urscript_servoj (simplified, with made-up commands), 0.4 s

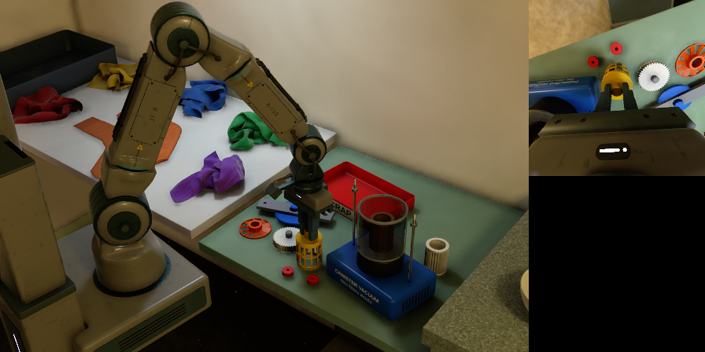R joints 23 20 -5 126 2 34 -26, 408 -191 875, 0 0 -100, 7 100 0, 19. Torso joints 470. Base. Camera -426 -1059 1792, 54 65 -54, 75 -66 -5
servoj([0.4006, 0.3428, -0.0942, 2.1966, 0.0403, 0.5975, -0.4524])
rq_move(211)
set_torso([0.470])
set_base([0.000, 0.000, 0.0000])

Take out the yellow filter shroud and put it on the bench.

servoj([0.4031, 0.3414, -0.0944, 2.1943, 0.0398, 0.6014, -0.4548])
rq_move(224)
set_base([0.000, 0.000, -0.0002])
